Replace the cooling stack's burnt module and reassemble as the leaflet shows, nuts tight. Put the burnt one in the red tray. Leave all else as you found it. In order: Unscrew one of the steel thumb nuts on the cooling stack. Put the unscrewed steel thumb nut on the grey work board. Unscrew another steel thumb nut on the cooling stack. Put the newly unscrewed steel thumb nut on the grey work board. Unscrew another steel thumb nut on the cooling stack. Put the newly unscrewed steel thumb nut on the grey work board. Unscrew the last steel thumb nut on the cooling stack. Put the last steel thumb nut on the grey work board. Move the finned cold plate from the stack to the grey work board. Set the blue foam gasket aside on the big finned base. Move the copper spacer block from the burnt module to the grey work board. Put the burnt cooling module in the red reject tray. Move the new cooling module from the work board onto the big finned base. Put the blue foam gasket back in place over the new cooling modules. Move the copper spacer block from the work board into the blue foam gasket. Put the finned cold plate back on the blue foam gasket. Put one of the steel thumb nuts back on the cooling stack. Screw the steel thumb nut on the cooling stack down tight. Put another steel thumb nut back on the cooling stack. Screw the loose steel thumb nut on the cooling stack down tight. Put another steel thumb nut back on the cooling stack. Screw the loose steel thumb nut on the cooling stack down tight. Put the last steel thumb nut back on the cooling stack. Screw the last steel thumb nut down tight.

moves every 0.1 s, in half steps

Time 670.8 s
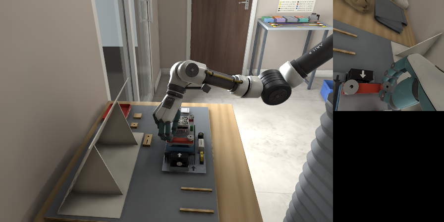C531 R502629419500600500445500417015t517532624i524560625m507562625r490542556l478541552e591593435

R500496498500546498500t500498500i500502500m500502500
R500496500500584498500t500497500i500504500m500504500
R502498498500606500500
R504496497500610500500m500501500
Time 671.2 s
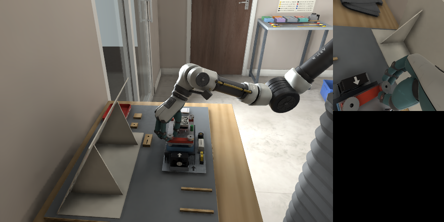C531 R502629419501600500417501445021t517528625i524564625m507565625r490542556l478541552e599600430

R504496497500610500500
R502496498502610500500t499500500i500501500r500499502l500500501
R502498498502610500500r500499504
R499498496502608500500t498500500m500501500l501498505
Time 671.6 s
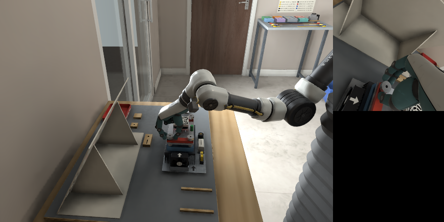C531 R502629419501600499402501520022t517528625i524565625m507565625r490541557l478541552e602602414

R499498496502610500500i500501500r500499506l500499503
R502496498504610499500
R502496498504610499500r500500504l500500502
R502494498502602500500r500500502
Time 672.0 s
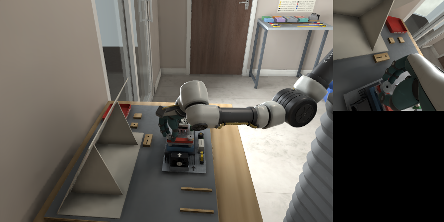C531 R502630419500600499453501588023t515528625i524566625m507566625r490540564l478540556e593593403

R502494500502566500500r500500502
R504494499l501500502
hold
hold
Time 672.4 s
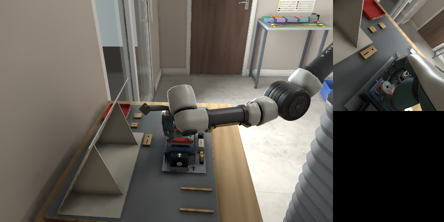C531 R502629419500600500480500598023t515528625i524566625m507566625r490540566l479540558e587587402

Rl500499501
hold
Rt500506499i500496500m500496500
R502496498500498500500t500506499
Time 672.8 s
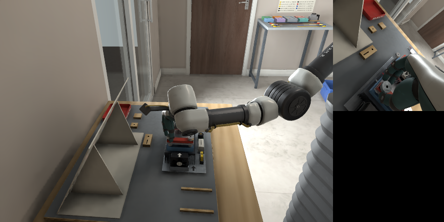C531 R502629418500600500480500598020t515530624i524564625m507564625r490540566l478539559e587587402

R502496500500496500500t500505500i500496500m500496500
R502496500500494500500t499500500i500501500m499500500
R502496500500474500500t500505499i499499500m499497499r500500499
R502498500500434500500t501511497i499496499m499495498r500500497l501501498
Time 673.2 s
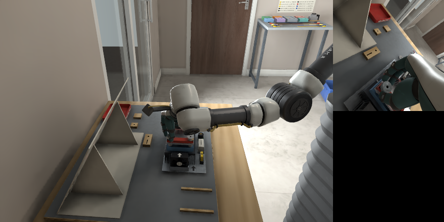C531 R501629418501600500471500596018t515530625i524563625m506564625r490540566l478539559e589589402

R504498499500404500500t501514495i499494498m500494497
R504496501500394502500r500500497l501501497
R502496502500394502500t499514496i499494499m500493498r500500497
R502496502500392502500i499494499l500500498
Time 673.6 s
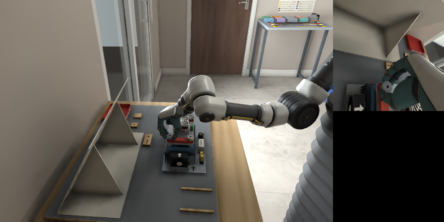C531 R502629418501600500411501545015t517532624i523561625m506562625r490540562l479540556e600600409

R502496502498392500500m500494498r500500497l500500498
R502496502498392500500t498514496l500500498
R500496500498390500500r500501497l500501498
R500496500498392500500
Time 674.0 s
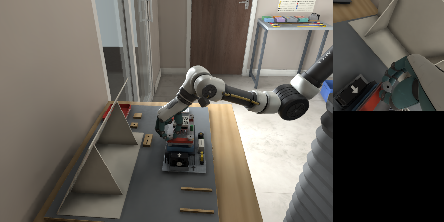C531 R502629418501600500402501479015t517531624i523561625m506562625r490540559l478540554e601602424

R500496500498394500500i499495498r500501498l500501498
R500496500498392500500
R500496500498414502500r500501498l500501498
R498496500498458502500
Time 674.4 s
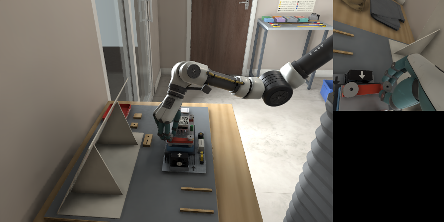C531 R502629419500600501443500418015t517531624i523561625m506562625r490541557l478542551e592594435

R500494498498488500500
Rt497514495r500502499
R498496498
hold
hold
